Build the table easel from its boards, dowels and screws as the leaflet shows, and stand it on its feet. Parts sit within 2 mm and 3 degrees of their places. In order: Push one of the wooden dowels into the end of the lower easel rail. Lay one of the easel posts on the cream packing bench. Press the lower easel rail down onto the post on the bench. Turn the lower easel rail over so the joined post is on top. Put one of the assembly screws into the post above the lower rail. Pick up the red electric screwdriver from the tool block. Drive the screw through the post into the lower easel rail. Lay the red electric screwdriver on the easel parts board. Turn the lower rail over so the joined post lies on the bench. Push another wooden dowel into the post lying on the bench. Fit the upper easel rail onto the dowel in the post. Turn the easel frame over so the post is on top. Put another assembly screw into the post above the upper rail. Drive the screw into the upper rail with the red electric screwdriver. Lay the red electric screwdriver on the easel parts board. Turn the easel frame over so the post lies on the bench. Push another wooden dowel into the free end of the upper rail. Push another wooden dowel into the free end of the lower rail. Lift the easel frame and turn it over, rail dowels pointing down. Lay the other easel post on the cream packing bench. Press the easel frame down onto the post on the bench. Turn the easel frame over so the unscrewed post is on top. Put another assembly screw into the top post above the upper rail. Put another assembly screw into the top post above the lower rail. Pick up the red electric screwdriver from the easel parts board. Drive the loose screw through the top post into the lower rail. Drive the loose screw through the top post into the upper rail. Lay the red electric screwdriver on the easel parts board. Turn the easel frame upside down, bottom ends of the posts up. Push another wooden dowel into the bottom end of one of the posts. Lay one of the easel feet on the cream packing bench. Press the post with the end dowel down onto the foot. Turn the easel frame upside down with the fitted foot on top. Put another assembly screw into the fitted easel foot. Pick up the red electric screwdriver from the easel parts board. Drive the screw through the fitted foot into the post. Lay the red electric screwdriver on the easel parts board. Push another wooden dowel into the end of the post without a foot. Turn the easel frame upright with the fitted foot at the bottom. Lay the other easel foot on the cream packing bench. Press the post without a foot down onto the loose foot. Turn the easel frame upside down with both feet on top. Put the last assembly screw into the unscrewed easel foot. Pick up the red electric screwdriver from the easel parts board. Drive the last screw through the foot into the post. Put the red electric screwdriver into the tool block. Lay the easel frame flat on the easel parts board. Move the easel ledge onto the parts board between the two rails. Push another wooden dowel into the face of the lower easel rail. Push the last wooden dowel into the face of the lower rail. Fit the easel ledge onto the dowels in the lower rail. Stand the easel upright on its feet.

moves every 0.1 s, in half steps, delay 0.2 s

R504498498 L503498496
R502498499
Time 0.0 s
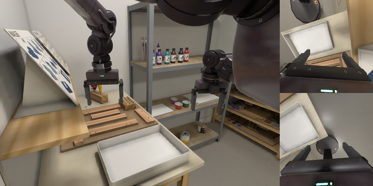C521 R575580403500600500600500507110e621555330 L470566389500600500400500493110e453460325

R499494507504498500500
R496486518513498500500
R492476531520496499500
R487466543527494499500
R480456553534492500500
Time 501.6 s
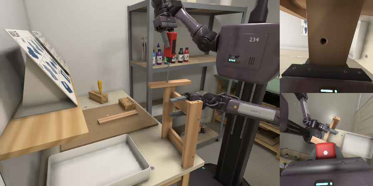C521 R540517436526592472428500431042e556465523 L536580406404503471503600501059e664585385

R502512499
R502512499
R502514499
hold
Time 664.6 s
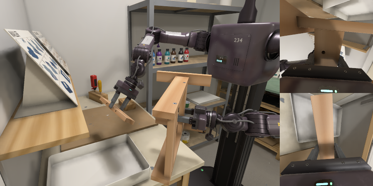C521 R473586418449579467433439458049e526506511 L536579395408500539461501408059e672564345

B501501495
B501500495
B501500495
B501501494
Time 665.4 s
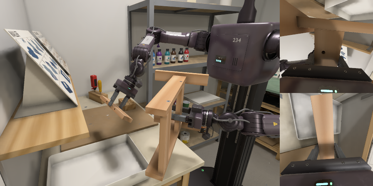C521 R472586422447579468432439460049e527506514 L534579398409500542458501409059e667564343

B502501492
B501501492
B501501492
B502501491
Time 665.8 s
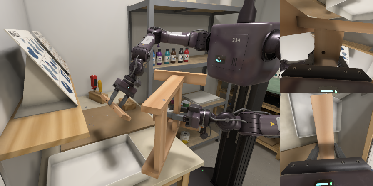C521 R470586425447579469431439461049e528506516 L532579400410500544456501410059e664564342

B502501491
B502501491
B501501491
B501501491
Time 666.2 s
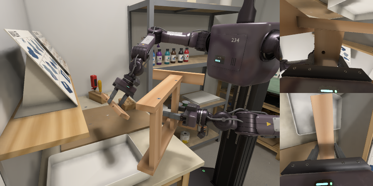C521 R469586429446579471430439463049e529506518 L530579402411500546454501411059e661564341

B502501491
B502501492
B502501492
B501501492
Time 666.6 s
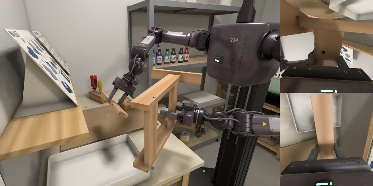C521 R468586433445579472429438465049e531506520 L528579405413500549451501413059e657564340

B501502491
B501502492
B502501492
B502500493
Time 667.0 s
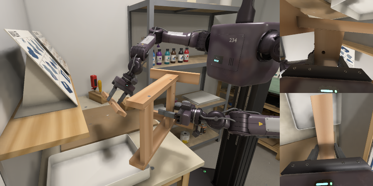C521 R467586437444579474428439467049e532506522 L527579407414500551449501414059e654564338

B501501493
B501501493
B501501494
B501501494
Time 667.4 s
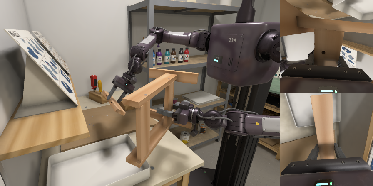C521 R467586440444579475428439469049e533506524 L525579408415500553447501415059e651564337

B501501495
B501500495
B501500496
B501500496
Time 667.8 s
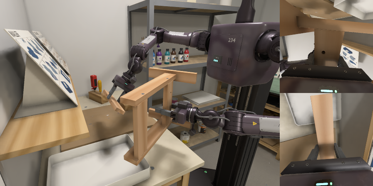C521 R466586443443579476427438470049e534506525 L524579410416500554446501416059e649564337

B501501497
B501501497
hold
B500500498
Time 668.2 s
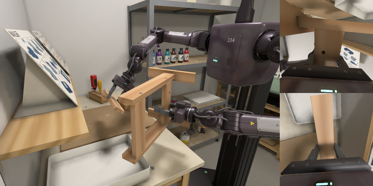C521 R466586444443579477427439471049e535506526 L523579411417500555445501417059e647564336

hold
hold
B500500499
B500500497
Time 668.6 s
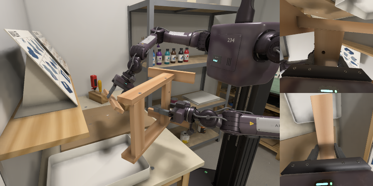C521 R466586445443579477427439471049e535506526 L523579411417500556444501417059e647564336

B501501494
B502501492
B502501490
B502502488
